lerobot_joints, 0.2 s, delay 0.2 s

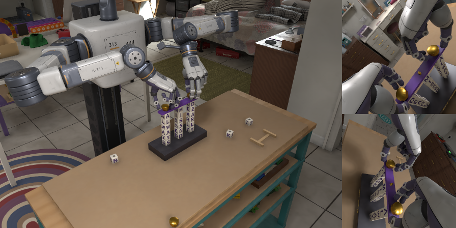R joints 96 46 -83 117 89 -63 17, 476 -66 1013, -1 -1 -100, 54 84 -1, 34, tips 15 22 124, 24 71 126, 6 71 125, -10 40 64, -21 39 58. L joints 101 40 -87 124 70 -77 64, 478 62 1014, -1 0 -100, -92 38 1, 34, tips 15 -22 124, 24 -71 126, 6 -71 126, -10 -41 63, -21 -39 58. Torso joints 633. Base. Camera 1189 -668 1564, -63 56 -53, 67 74 -1
{"right_j1.pos": 96.4, "right_j2.pos": 45.9, "right_j3.pos": -83.5, "right_j4.pos": 117.5, "right_j5.pos": 88.9, "right_j6.pos": -62.9, "right_j7.pos": 17.1, "right_grip.pos": 35, "right_thumb_x.pos": 14.7, "right_thumb_y.pos": 22.4, "right_thumb_z.pos": 124.4, "right_index_x.pos": 23.7, "right_index_y.pos": 71.3, "right_index_z.pos": 125.6, "right_middle_x.pos": 6.2, "right_middle_y.pos": 71.3, "right_middle_z.pos": 124.9, "right_ring_x.pos": -9.5, "right_ring_y.pos": 39.6, "right_ring_z.pos": 63.8, "right_little_x.pos": -21.4, "right_little_y.pos": 38.6, "right_little_z.pos": 57.5, "left_j1.pos": 100.6, "left_j2.pos": 40.5, "left_j3.pos": -86.9, "left_j4.pos": 124.0, "left_j5.pos": 69.7, "left_j6.pos": -76.6, "left_j7.pos": 64.4, "left_grip.pos": 35, "left_thumb_x.pos": 15.3, "left_thumb_y.pos": -22.4, "left_thumb_z.pos": 124.3, "left_index_x.pos": 23.7, "left_index_y.pos": -71.2, "left_index_z.pos": 125.7, "left_middle_x.pos": 5.9, "left_middle_y.pos": -71.2, "left_middle_z.pos": 125.6, "left_ring_x.pos": -9.6, "left_ring_y.pos": -40.5, "left_ring_z.pos": 62.5, "left_little_x.pos": -21.3, "left_little_y.pos": -38.7, "left_little_z.pos": 57.7, "t1.pos": 632.9, "forward.pos": 0.0, "left.pos": 0.0, "turn_left.pos": 0.0}

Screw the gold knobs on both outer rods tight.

{"right_j1.pos": 87.2, "right_j2.pos": 40.0, "right_j3.pos": -73.3, "right_j4.pos": 102.3, "right_j5.pos": 112.4, "right_j6.pos": -74.9, "right_j7.pos": -35.9, "right_grip.pos": 25, "right_thumb_x.pos": 14.7, "right_thumb_y.pos": 27.4, "right_thumb_z.pos": 124.4, "right_index_x.pos": 23.7, "right_index_y.pos": 65.3, "right_index_z.pos": 125.6, "right_middle_x.pos": 6.2, "right_middle_y.pos": 67.3, "right_middle_z.pos": 124.9, "right_ring_x.pos": -9.5, "right_ring_y.pos": 39.6, "right_ring_z.pos": 65.8, "right_little_x.pos": -21.4, "right_little_y.pos": 38.6, "right_little_z.pos": 59.5, "left_j1.pos": 104.0, "left_j2.pos": 27.2, "left_j3.pos": -90.2, "left_j4.pos": 120.4, "left_j5.pos": 69.2, "left_j6.pos": -102.3, "left_j7.pos": 108.2, "left_grip.pos": 24, "left_thumb_x.pos": 15.3, "left_thumb_y.pos": -27.4, "left_thumb_z.pos": 124.3, "left_index_x.pos": 23.7, "left_index_y.pos": -65.2, "left_index_z.pos": 125.7, "left_middle_x.pos": 6.6, "left_middle_y.pos": -64.6, "left_middle_z.pos": 125.6, "left_ring_x.pos": -9.6, "left_ring_y.pos": -40.5, "left_ring_z.pos": 66.2, "left_little_x.pos": -21.1, "left_little_y.pos": -38.6, "left_little_z.pos": 59.2, "t1.pos": 634.1, "forward.pos": 0.0, "left.pos": -0.2, "turn_left.pos": 0.0}
